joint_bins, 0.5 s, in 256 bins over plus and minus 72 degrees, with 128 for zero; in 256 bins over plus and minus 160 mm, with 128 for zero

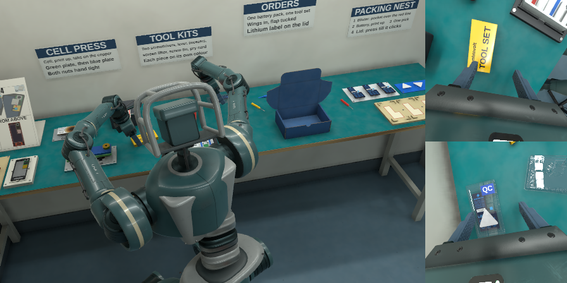R joints 105 45 -125 44 -88 90 -69, 530 -565 42, -19 -37 -91, -90 43 1, 90. L joints 106 -3 -113 55 -49 70 -57, 528 -94 59, -7 -29 -95, -96 28 -1, 73. Torso joints 247. Base. Camera -686 455 1119, 60 -47 -65, -65 -76 -5

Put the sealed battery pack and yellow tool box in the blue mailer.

128 128 128 128 128 128 128 208 117 116 132 97 131 132 117 169 128 128 128 128
